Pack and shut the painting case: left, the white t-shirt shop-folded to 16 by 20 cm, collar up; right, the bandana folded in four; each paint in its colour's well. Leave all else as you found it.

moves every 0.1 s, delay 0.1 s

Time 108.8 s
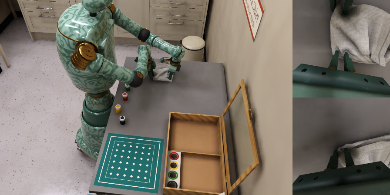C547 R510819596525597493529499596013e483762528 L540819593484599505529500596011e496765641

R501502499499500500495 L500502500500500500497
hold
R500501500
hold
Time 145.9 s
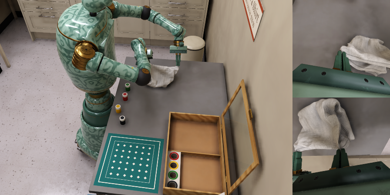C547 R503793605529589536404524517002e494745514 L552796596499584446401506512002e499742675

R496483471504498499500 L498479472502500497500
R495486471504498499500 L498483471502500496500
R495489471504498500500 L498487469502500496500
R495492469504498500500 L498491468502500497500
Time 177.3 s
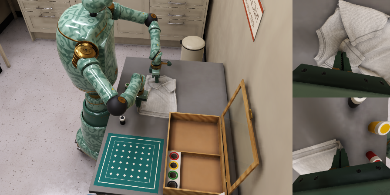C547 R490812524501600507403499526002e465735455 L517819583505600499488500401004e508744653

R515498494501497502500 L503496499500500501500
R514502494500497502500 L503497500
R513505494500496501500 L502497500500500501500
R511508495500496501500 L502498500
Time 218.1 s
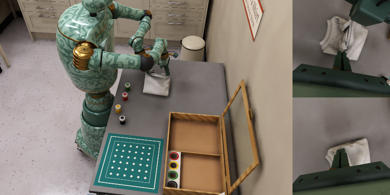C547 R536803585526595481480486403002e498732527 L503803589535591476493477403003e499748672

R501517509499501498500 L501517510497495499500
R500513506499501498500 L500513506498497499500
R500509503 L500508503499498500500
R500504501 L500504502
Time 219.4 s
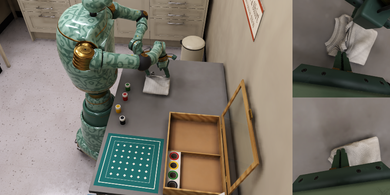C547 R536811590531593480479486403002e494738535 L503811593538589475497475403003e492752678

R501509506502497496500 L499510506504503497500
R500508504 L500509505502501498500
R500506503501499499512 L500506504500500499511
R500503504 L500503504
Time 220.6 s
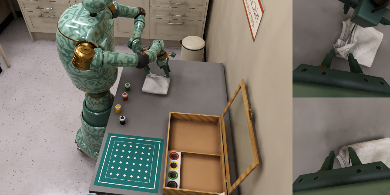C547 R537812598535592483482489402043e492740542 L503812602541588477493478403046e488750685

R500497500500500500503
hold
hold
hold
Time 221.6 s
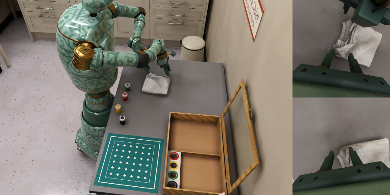C547 R537811597535592482482488402046e492739542 L503811602541589478494479402046e488749685

R499503490497500502500 L499504500502497501500
R499505493497500502500 L499506501502497501500
R500506496 L500507501502498501500e503502496
R499509499 L500509500e502502497
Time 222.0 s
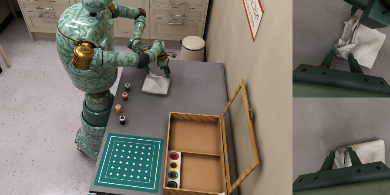C547 R537812594533592479482484403043e492739541 L503813602540590482498481402046e488751683

R499512499 L499511500e500503498
R500511500 L499511500
R500508500 L500507500
R499505500 L499504500
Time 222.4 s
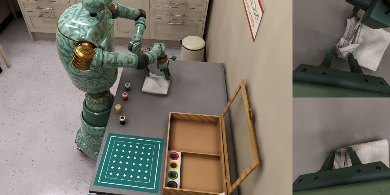C547 R537817593533592479482484403043e491741542 L503817602540590483499482402046e489752682

L499501500
hold
R500499499
hold
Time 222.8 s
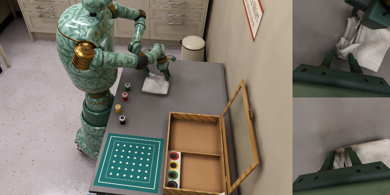C547 R537818593533592479482484403043e490742543 L503818602540590483499482402046e489752682

hold
R500501500 L500500500
R501502500 L500501500
R501502500 L500501500
R500502499 L500501499
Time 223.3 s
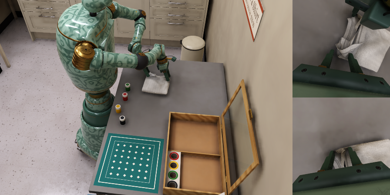C547 R538818593533592479482484403043e490742543 L503819602540590483499482402046e488752682

R500502499 L500501499
R501503499
L500501500
L501501500
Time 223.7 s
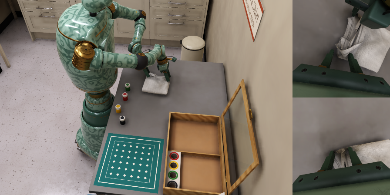C547 R538819593533592479482484403043e490743543 L503819602540590483499482402046e489753681

L501501500
R500503499
L500501500
L501501500
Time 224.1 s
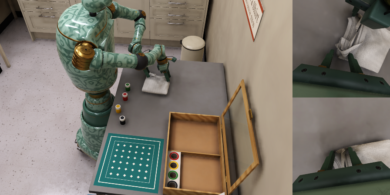C547 R538819593533592479482484403043e490743543 L503820602540590483499482402046e488753681

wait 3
L500501499
hold
hold
R500502499500500500494 L501502499500500500494
hold
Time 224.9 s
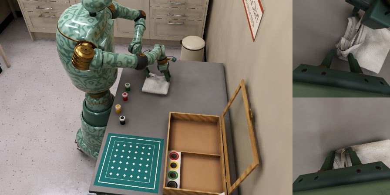C547 R538819593533592479482484403043e490743543 L503820602540590484499483402046e489753681

R500502497500500500494 L501501497499500500495
R500503496 L501501496
R500502496500500500495 L500501495499500500493
R500502496 L500501495
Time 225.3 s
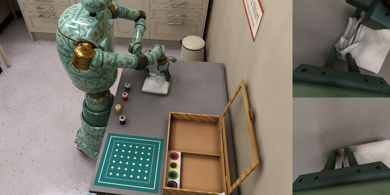C547 R538819592533592479482484403032e490743542 L504820601540590484499483402035e489753681

R499502496500500500493 L501500496500500500494
R499502495 L501500496
R500503495500500500495 L501500496500500500493
R500502496 L500501496
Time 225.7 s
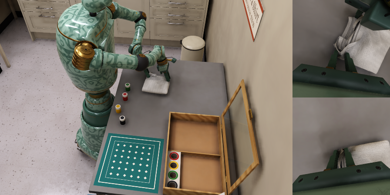C547 R538819591534592479482484403021e491743540 L504820600540590483499482402023e489754679

R499502496500501500492 L500501497500500500495
R500503495 L501501497
R500503496500500501496 L501502497500500500495
R499502496 L500501497
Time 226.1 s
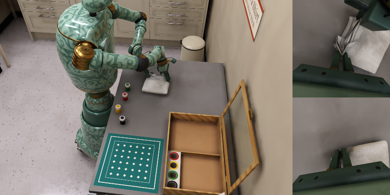C547 R538819589534592479481484403011e492743539 L504820598540590483499482402012e490755678

L500501497
R500503497 L500502498
hold
hold
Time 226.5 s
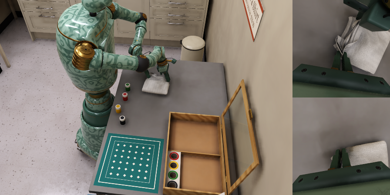C547 R537819589533592479482484403007e492743538 L504820597541590483499482402008e490755677

hold
hold
hold
L500503499
hold
L499502500
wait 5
L500503500
hold
L499502500
hold
hold
hold
L500503500
hold
L499502500
hold
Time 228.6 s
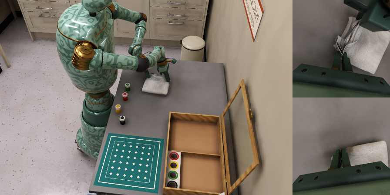C547 R537819589533592479482484403007e492743538 L504820597541590483499482402008e490755677

hold
L500503500
hold
L499502500
hold
hold
L500503500
hold
hold
L499502500
hold
L500503500
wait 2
L499502500
hold
L500503500
hold
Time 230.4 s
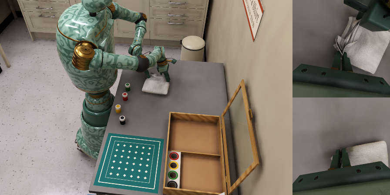C547 R537819589533592479482484403007e492743538 L504820597541590483499482402008e490756677

hold
hold
L499502500
hold
hold
L500503500
hold
hold
L499502500
hold
L500503500
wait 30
R500500498 L499499499
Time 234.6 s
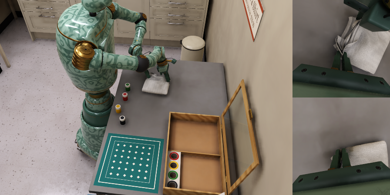C547 R537819589533592479482484403007e492743538 L504820597541590483499482402008e490756677

R500497497 L499496498
R500492497 L500490497
R499486498 L499485497
R499484498 L499483497
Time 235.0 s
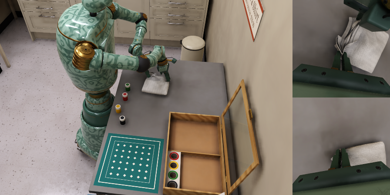C547 R537817588533592479482484403006e493742536 L504817596540590483499482402007e491755676

R500484498 L499484497
R500484498 L499484496
R499483498 L499483496
R499484498 L499483497
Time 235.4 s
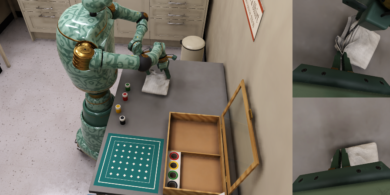C547 R537810587533592479482484403006e495738533 L504810595540590483499482402007e492754676

R500485498 L499485497e508492497
R499488499 L499488497
R499491499 L499491498
hold
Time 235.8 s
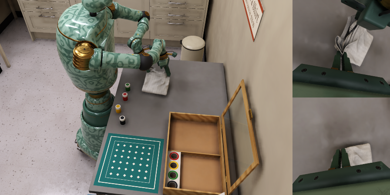C547 R537804586533592479482484403006e497734531 L503804594540590483499482402007e495751674

R500499500
hold
hold
hold
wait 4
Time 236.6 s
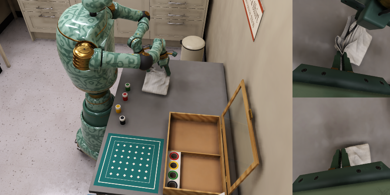C547 R537803586533592479482484403006e497733531 L503804594540590483499482402007e496751674

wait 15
R499496499 L499496499
R499492497 L499492497
R499488494 L499488494
R499484493 L499485493
R499480491 L499480492
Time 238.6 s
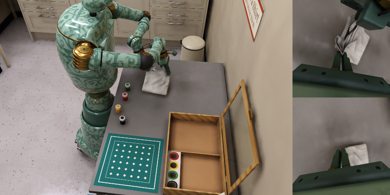C547 R537800585533592479482484403006e498731529 L503801592540590483499482402007e497750672

R498477490 L499477490
R498477489 L498477489
R499477489 L498478488
R498478489 L499478488
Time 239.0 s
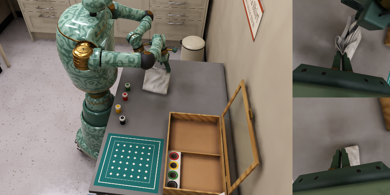C547 R536791581533592479482485403006e499725523 L503792588540590483499482402007e502746667

R498479489 L499478489
R499479488500501500500 L499479490500501500500
R499480488501502499500 L499480490501502499500
R500480486502505498500 L501480491502505498500
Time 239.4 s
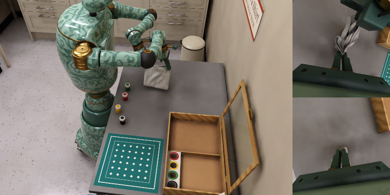C547 R536782576534592479482485403006e500719517 L502782584540590483498482402007e507739660

R501480485503507498500 L504480492504507497500
R501481485504507497500 L505481493504509497500
R501482484505508497500 L505482494505510496500
R501482483505509497500 L506482494505510496500
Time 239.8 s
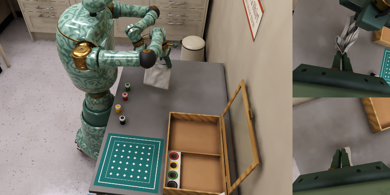C547 R536773570535592481473490404005e500712510 L504774580542589483488487402007e511731655

R501483482506510496500 L507483494505511495500
R501484482506511495500 L508484495506512495500
R501485483506511496500 L509485495506512495500
R501486483507511496500 L510485494506513494500
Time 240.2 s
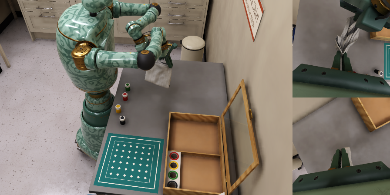C547 R537766562538591484459501409005e498707500 L507766578545587483471497404007e513725652

R501487483507512495500 L510487495507514494500e501498497
R501488484507512495500 L510489497507514494500e500502500
R501490487507512495500 L512490500507514494500e499503503
R501492490507513495500 L514491502507514493500e498505507
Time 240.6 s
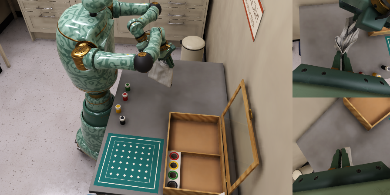C547 R538760555542590487444514418005e495704491 L511761575549585482452510413007e513724651

R501493492507513495500 L514493504507515493500
R501495493508513494500 L514495505507515494500
R501496495508513494500 L514496505508515494500
R501496495508514495500 L515496504508515493500
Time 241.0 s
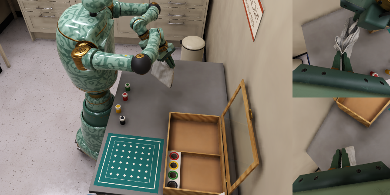C547 R538758551547587489431528433005e493702486 L518758577553582480435524427007e512727655

R500496495507513495500 L515496504507515493500
R500496495507513495500 L515496503507515493500
R500495495508513494500 L515496503508515493500e495513508
R499495496508513494500 L515496502507515494500
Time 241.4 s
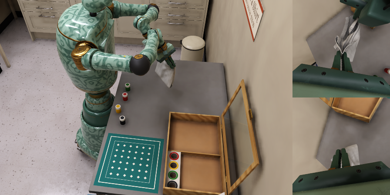C547 R539756548552585489422541452005e492701484 L524756578556579477424538447007e510731659

R499496497507512495500 L515496501507514494500
R499497497507512495500 L515496502507514493500
R500496497507512495500 L514496501507514494500
R500496498506511495500 L513496500506513494500
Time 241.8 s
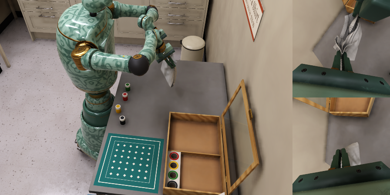C547 R539754547557582489419552473005e491700482 L531755579558577473419550469007e508735662

R499496498506510496500 L513496500506512494500
R499496499506510496500 L512496501506512495500
R499497499506510496500 L511496500505511496500
R499498500505509496500 L510497499505510496500
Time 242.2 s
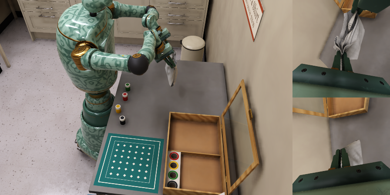C547 R539753546560579487420559491005e490698482 L537753579558575469419558490007e507736665

R499497499504508497500 L510498499505509496500
R499497499504506497500 L508498500503507496500
R499498500503505498500 L505498500502506497500
R499498500502503499500 L503498500502504498500
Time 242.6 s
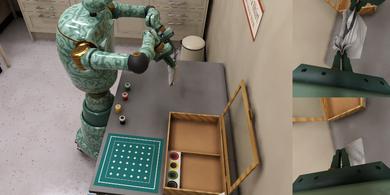C547 R539752546562577486423564505005e490697483 L542752579558574466422563504007e506737666

R500498500501502499500 L502498500501502499500
hold
R499500500
hold
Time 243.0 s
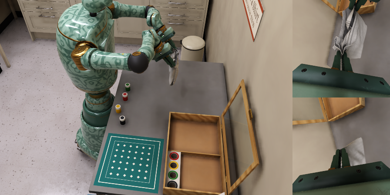C547 R539751546563576485424564509005e490696483 L543752579558574465424564509007e506737666

hold
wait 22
B500498500
B500492500
B500484500
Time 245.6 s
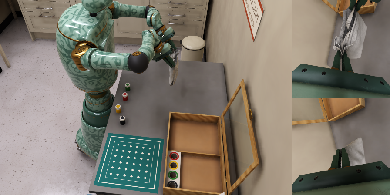C547 R539752545563576485424564509005e490696483 L543752578558574465424564509007e506737666

B500476500
B500468500
B500461500
B500455500
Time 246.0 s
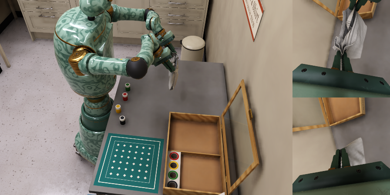C547 R537752534563576485424564509005e489696473 L541752567558574465424564509007e505737656

B499450500
B499446500
B500443500
B500441500
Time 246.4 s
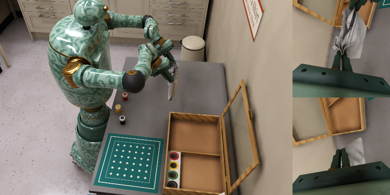C547 R534752511563576485424564509005e486696452 L538752544558574465424564509007e502737635

B500441500
B500442500
B500443500
B499447500
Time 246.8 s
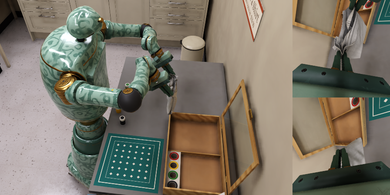C547 R531752486563576485424564509005e483696426 L535752519558574465424564509007e499737609

B499451500
B500456500
B500463500
B500470500
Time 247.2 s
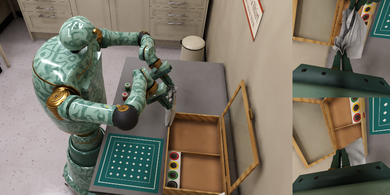C547 R528752465563576485424564509005e480696405 L532752498558574465424564509007e496737588

B500478500
B500486500
hold
hold
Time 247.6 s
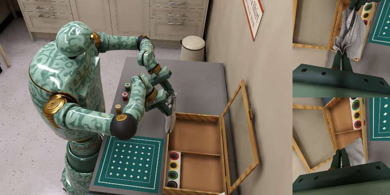C547 R527752457563576485424564509005e479696394 L531752489558574465424564509007e495737577

hold
hold
hold
hold
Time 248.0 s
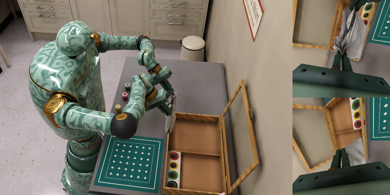C547 R527752457563576485424564509005e479696394 L531752490558574465424564509007e495737577

hold
hold
hold
R502500499 L502499499
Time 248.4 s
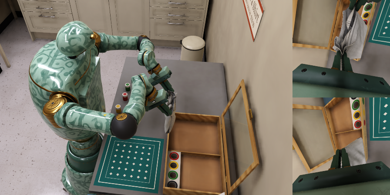C547 R527752457563576485424564509005e479696394 L531752490558574465424564509007e495737577

R505500499 L505500499
R508500499500500499500 L508500499500500499500
R510500499 L510500499
R512500498500500499500 L512500499501500499500
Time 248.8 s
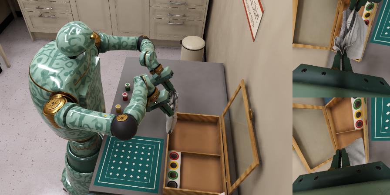C547 R530752457563576485424565509005e479697394 L534752490558573465424565509007e495737577

R515500498500500499500 L515501498501500498500
R518501498501500498500 L517502497
R519502497 L519502497500499498500
R522503496500499498500 L522502498
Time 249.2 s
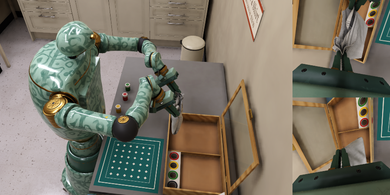C547 R537752456565575485425566509005e480700395 L541753488560572466425566509007e495738575

R524504497500499498500 L524503497501499498500
R526504497500500497500 L527504497501500497500
R528504496500500497500 L528504497501500497500
R529504496501500497500 L528505497500499497500
